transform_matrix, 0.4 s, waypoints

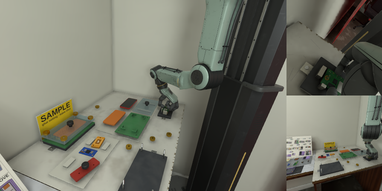R 78 -302 24, 13 -15 -98, -85 49 -19, 18, tips 22 30 129, 23 81 130, 8 54 77, -14 51 68. Base. Camera 456 515 496, -23 -89 -40, -97 23 6
matrix: -0.510 -0.850 0.129 0.078 -0.857 0.492 -0.152 -0.302 0.066 -0.188 -0.980 0.024; gripper: 0.018; thumb: 0.022 0.030 0.129; index: 0.023 0.081 0.130; middle: 0.008 0.054 0.077; ring: -0.014 0.051 0.068
base: 0.000 0.000 0.000

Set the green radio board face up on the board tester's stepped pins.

matrix: -0.510 -0.850 0.129 0.078 -0.857 0.491 -0.152 -0.302 0.066 -0.188 -0.980 0.021; gripper: 0.003; thumb: 0.022 0.033 0.128; index: 0.023 0.079 0.130; middle: 0.008 0.054 0.076; ring: -0.014 0.051 0.067
